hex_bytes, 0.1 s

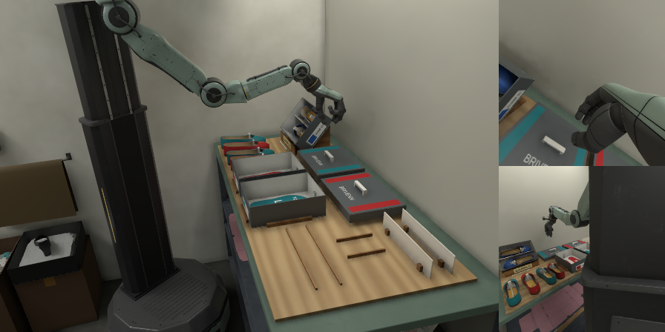R 296 528 1575, 4 100 1, 98 -4 18, 25, tips 19 34 149, 30 78 150, 8 79 150, -13 49 80. Base. Camera 767, -3 41 91, 100 7 0

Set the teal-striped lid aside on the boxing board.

8007FD877800800800C7E800800800800800800800800800800800800800800800
